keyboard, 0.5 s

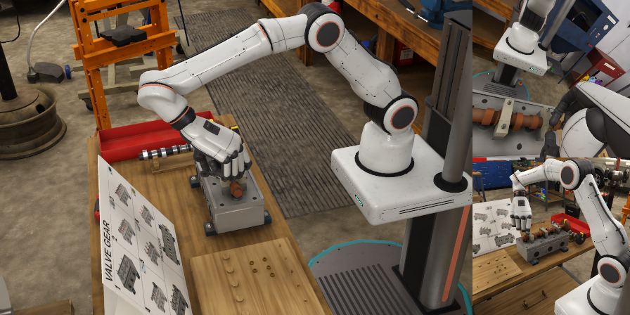R -73 807 1095, 1 100 1, 98 0 -20, 2, tips 24 50 154, 26 84 157, 9 62 105, -14 58 94, -30 56 85. Base. Camera 958, -3 56 83, 100 5 0

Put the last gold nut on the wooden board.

> e2 x1 thumb 0 2 0 index 0 -3 -1
